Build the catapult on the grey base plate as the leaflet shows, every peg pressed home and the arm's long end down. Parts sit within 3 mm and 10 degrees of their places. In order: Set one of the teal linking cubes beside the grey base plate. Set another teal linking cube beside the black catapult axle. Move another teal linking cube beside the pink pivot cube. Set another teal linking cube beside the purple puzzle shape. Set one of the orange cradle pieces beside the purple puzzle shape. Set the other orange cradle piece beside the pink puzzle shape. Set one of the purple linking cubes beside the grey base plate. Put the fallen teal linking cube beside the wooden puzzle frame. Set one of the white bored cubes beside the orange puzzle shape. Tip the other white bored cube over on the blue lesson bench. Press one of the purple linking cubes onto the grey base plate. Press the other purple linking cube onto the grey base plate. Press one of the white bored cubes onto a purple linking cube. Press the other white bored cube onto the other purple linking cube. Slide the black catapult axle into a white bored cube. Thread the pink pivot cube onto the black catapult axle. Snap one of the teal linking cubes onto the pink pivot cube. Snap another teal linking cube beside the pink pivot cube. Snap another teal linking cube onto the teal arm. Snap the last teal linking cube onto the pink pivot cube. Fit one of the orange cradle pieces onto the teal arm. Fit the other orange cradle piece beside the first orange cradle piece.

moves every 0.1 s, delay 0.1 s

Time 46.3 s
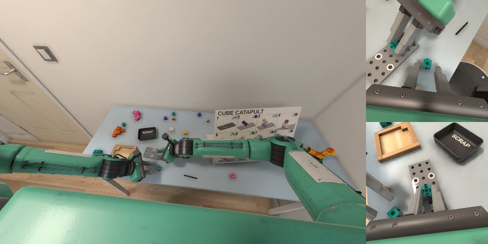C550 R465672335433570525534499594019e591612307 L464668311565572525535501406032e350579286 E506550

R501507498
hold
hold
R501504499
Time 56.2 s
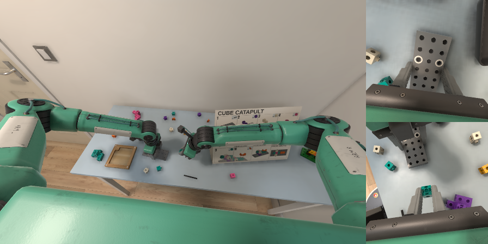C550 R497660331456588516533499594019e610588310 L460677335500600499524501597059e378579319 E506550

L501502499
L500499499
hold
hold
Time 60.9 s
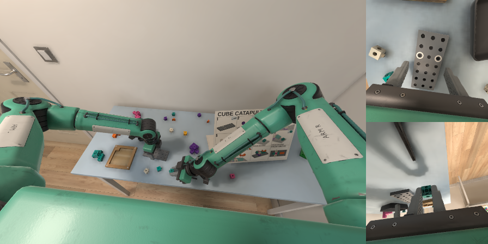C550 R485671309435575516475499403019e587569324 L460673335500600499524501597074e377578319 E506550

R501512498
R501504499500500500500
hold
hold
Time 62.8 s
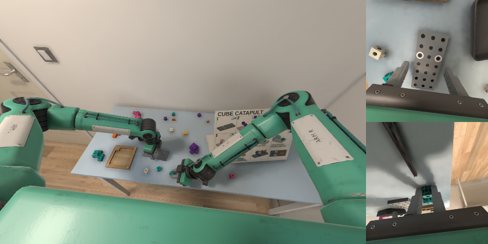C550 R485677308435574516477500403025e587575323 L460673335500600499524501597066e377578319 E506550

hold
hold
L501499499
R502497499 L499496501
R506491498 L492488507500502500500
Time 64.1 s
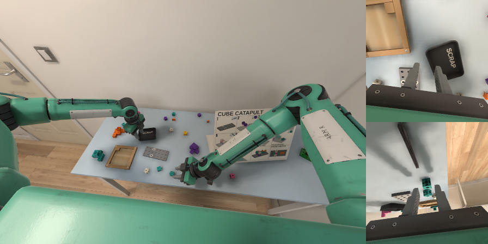C550 R489671308435575516477500403032e591569323 L435660358500600499540501592032e364567309 E506550

L458499536501508500500e497499497
L458501536501508500500e501502501
R501499499 L459504536500508500500e505504505
L460510534500508501500e509507509
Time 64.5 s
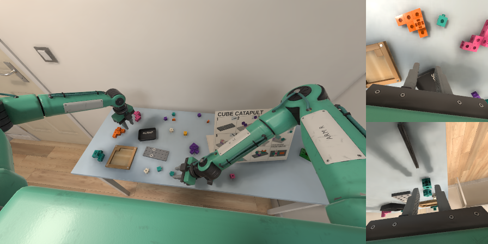C550 R489671307435575516477500403032e591569323 L418660372500600500549500587032e363566307 E506550

L465513530501507501500
L476513521501505501500
L486510512501503500500
L495505505
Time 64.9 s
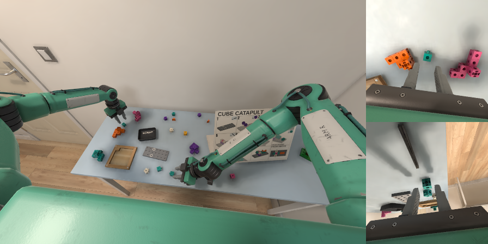C550 R489670307435575516477500403032e591569322 L401666387500600499559500581032e366569310 E506550

hold
L501498498
hold
hold
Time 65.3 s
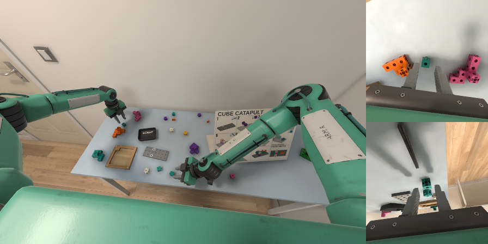C550 R489670307435574516477500403032e591569322 L399667389500600500560500580032e366570311 E506550

hold
hold
hold
L502498499
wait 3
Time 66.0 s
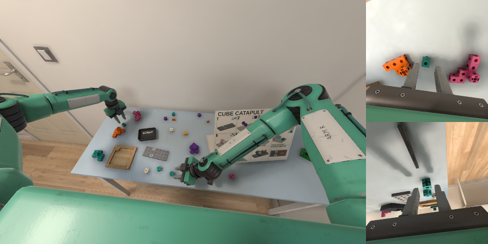C550 R489670307435574516477500403032e591569322 L400667389500600500560500580032e366570311 E506550

L501506498
L501514496
L501518496
L501518497500500499500
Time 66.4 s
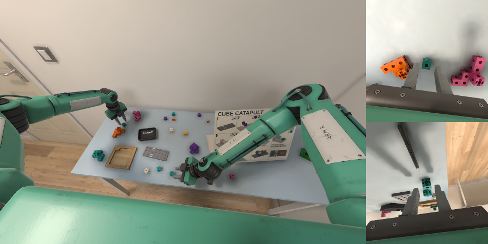C550 R489670307435574516477500403032e591569322 L400671388500600500560500580032e367572311 E506550

L501516498
L501512498
L501505499
hold
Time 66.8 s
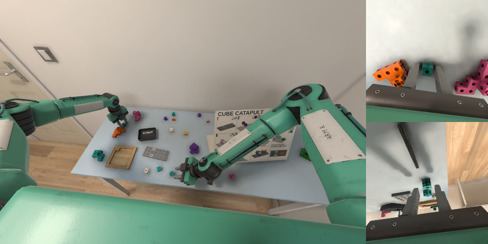C550 R489670307435574516477500403032e591569322 L400678387501600500560499580032e369576312 E506550

hold
hold
L501499499500500500468
hold
hold
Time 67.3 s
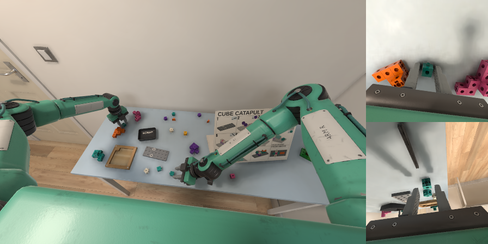C550 R489670307435574516477500403032e591569322 L400678388501600500560499580019e369576312 E506550

hold
R501493498 L501492498e501495502
R501483495500500498500 L501480498e498488501
R500470490499500496500 L507467495500501500500
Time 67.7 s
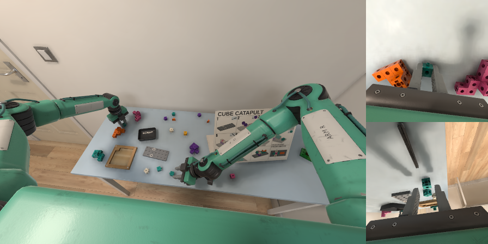C550 R489669307435574516477500403032e591568322 L400677387501600500560499580019e369575312 E506550

R500460482498500493500 L519458487500503500500
R500458474498500489500 L530455480500506500500
R500464465497500485500 L539458475500507500500
R501481466496500485500 L545466472499508500500e500485502
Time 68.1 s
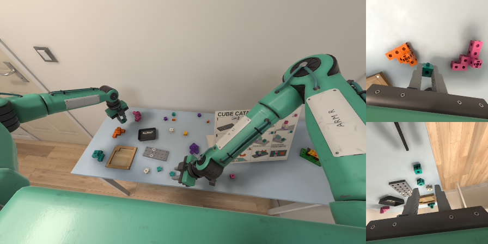C550 R489654300443581514476500403032e579546325 L407661383501600500564499577019e364567308 E506550

R502501475497500488500 L550473469499509500500
R503510486498500493500 L553480468499510500500
L555485468499510500500
R501501498 L556490467499510500500e516498516
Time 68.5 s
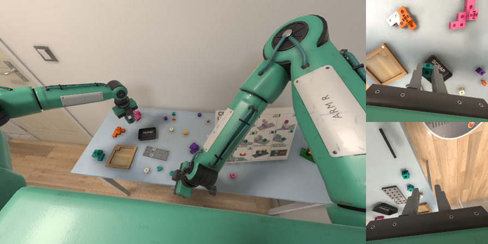C550 R490651290459590511476500403032e559532324 L428648370501600500573499568019e364561309 E506550

L555495466499510500500e521498520
L555500465499510500500e524500522
L553504466500510500500
L554507467500510500500
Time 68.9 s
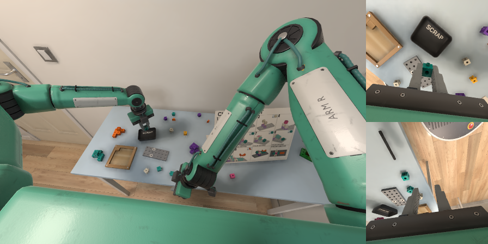C550 R489651290459591510476500403032e558532324 L451646356501600498583500556019e372561317 E506550

L554511467499509500500
L553516467499509499500
L551521468500509499500e543516522
L549526470500509500500
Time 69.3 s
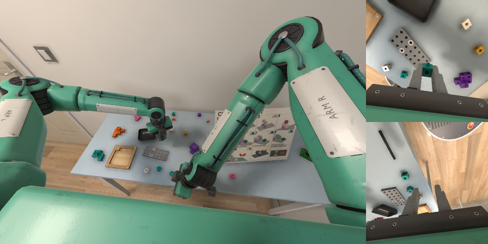C550 R489651290459591510476500403032e558532324 L475651341501600497590501543019e387566327 E506550

L547531472500509500500
L540535475500508500500
L530534481500506499500
L519530488500503499500
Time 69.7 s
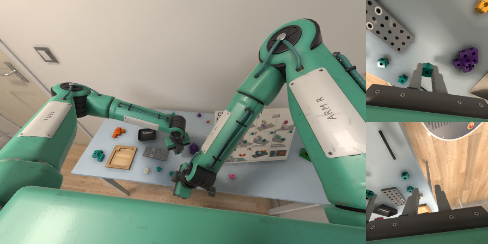C550 R489652290459590510476500403032e557533324 L494665329500600497595501531019e407577335 E506550

L509525494
L502517497500501500500
L500507499
hold
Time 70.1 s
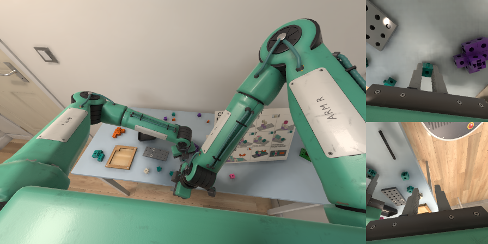C550 R489652290459590510476500403032e557533324 L499677326501600497596500528019e413585334 E506550

hold
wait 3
L499500499
hold
hold
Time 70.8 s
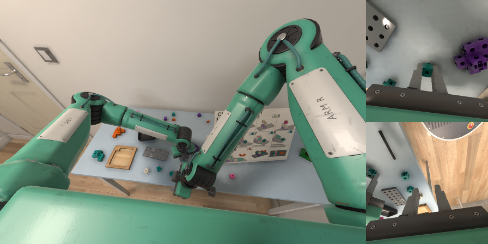C550 R489652290459590510476500403032e557533325 L499677326501600497596500528019e413585334 E506550

hold
L501500499
L501502499e502499501
L500503499
L500503500
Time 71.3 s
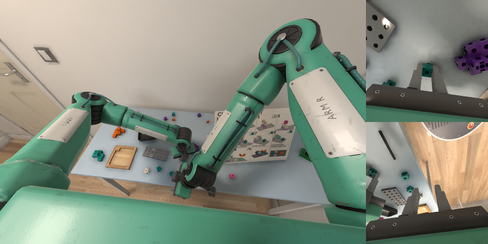C550 R489652290459590510476500403032e557533324 L499678326501600497596500528019e414585335 E506550

L500499499
hold
hold
hold
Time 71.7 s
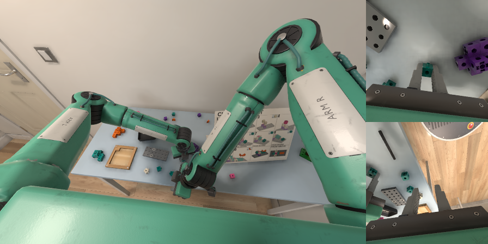C550 R489652290459590510476500403032e557533324 L499678326501600496596500528019e414584335 E506550

hold
hold
L500499499500500500513
hold
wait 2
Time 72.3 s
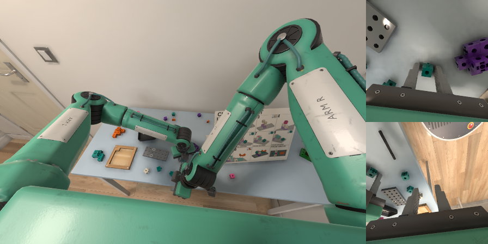C550 R489652290459590510476500403032e557533324 L499678326501600496596500528032e414584335 E506550

hold
R503504506501505500500 L501489500
R506510514502511499500 L500477500
R509513520504519500500 L489470504501500500500
R510514524506526501500 L475469510
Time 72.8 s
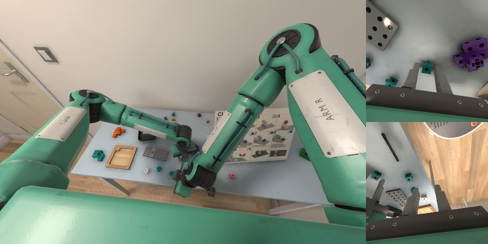C550 R490654293460591514469501405032e559536325 L499673326501600497596500528032e413582335 E506550

R510514525507529502500 L463468515502500500500
R509513524508529504500e522549503 L458468517502500501500
R509513523509530507500e537568498 L462473514
R511513523509529509500e542576490 L473480510501500501500
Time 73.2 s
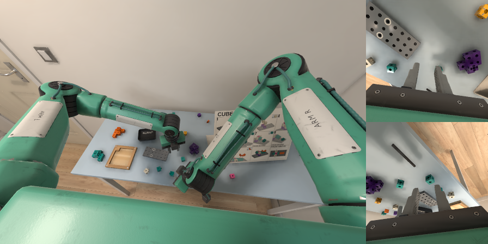C550 R494660304468587538433508426032e567554327 L485659332501600499596500528032e397571332 E506550

R513513524510527509500e531562488 L486488506
R512513523510525510500e523551486
R509511521508519509500e523544484
R508510517506513507500e520532486
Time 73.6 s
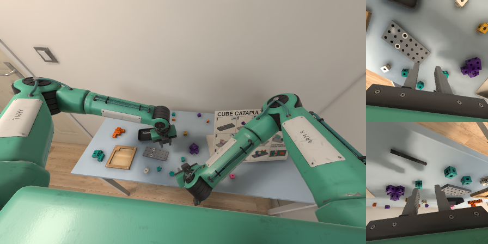C550 R499666314477576561408505460032e581581323 L477654336500600500596500528032e389567329 E506550

R505506511504507505500
hold
R500499499501500500500
hold
